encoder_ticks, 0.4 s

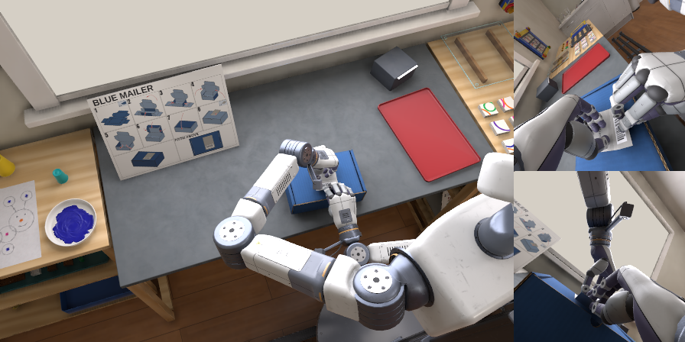R joints 1 -1 -67 85 81 82 -88, 429 48 96, 85 -24 -47, 46 -8 88, 0, tips 17 40 124, 25 52 126, 5 51 124, -13 49 122, -28 49 109. L joints 64 35 -86 93 93 -51 -45, 482 35 90, 1 0 -100, 7 100 0, 13, tips 16 -32 124, 21 -60 125, 4 -60 125, -12 -62 122, -28 -65 109. Torso joints 754. Base. Camera 20 509 1349, 40 -21 -89, -47 -88 0
2064,2040,1289,3019,2975,2975,1051,0,17,40,124,25,52,126,5,51,124,-13,49,122,-28,49,109,2774,2441,1065,3112,3104,1469,1537,13,16,-32,124,21,-60,125,4,-60,125,-12,-62,122,-28,-65,109,754,0,0,2048

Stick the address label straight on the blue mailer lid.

2065,2038,1290,3018,2976,2975,1051,23,16,26,124,25,66,126,5,62,124,-12,65,122,-28,64,110,2763,2440,1063,3101,3107,1473,1521,15,15,-32,124,21,-63,126,4,-63,126,-12,-62,122,-28,-64,109,753,0,0,2048
